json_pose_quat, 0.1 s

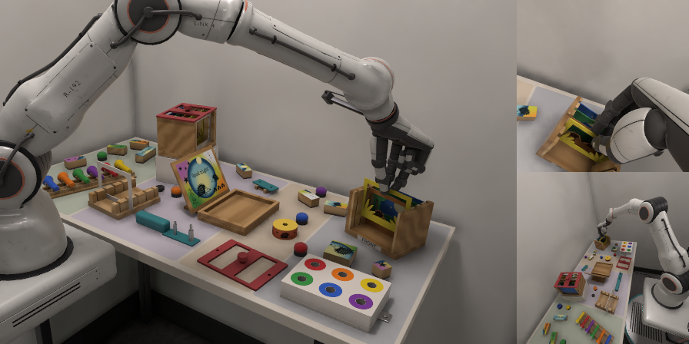R 640 -495 149, 3 -2 -100, 94 -34 4, 0, tips 21 58 176, 33 76 178, 8 76 177, -15 60 80, -31 59 72. Base. Camera -362 -746 581, 79 47 -39, 53 -85 5
{"arm": {"position": [0.640, -0.495, 0.149], "rotation": [0.018, 0.819, 0.573, 0.007], "gripper": 0.000, "thumb": [0.021, 0.058, 0.176], "index": [0.033, 0.076, 0.178], "middle": [0.008, 0.076, 0.177], "ring": [-0.015, 0.060, 0.080], "little": [-0.031, 0.059, 0.072]}, "base": [0.000, 0.000, 0.000]}

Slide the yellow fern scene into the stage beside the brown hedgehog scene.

{"arm": {"position": [0.639, -0.495, 0.128], "rotation": [0.020, 0.819, 0.573, 0.008], "thumb": [0.022, 0.073, 0.171], "index": [0.032, 0.069, 0.175], "middle": [0.008, 0.071, 0.174], "ring": [-0.014, 0.060, 0.080]}}
